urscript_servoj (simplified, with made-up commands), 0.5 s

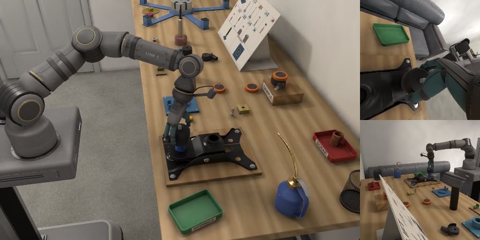R joints -38 64 -71 74 37 91 114, 512 -49 121, 17 13 -98, -76 -61 -21, 66, tips 12 0 104, 21 78 105, 5 79 105. Torso joints 570. Base. Camera 396 -820 817, 11 76 -64, 99 -15 -1
servoj([-0.6694, 1.1191, -1.2433, 1.2883, 0.6423, 1.5870, 1.9960])
rq_move(47)
set_thumb([0.012, 0.000, 0.104])
set_index([0.021, 0.078, 0.105])
set_middle([0.005, 0.079, 0.105])
set_torso([0.570])
set_base([0.000, 0.000, 0.0000])

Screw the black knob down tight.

servoj([-0.8739, 0.8321, -1.1752, 1.7040, 0.4505, 0.9096, 0.9660])
rq_move(18)
set_thumb([0.013, -0.005, 0.104])
set_index([0.020, 0.083, 0.105])
set_middle([0.005, 0.083, 0.105])
set_base([0.000, 0.000, -0.0001])
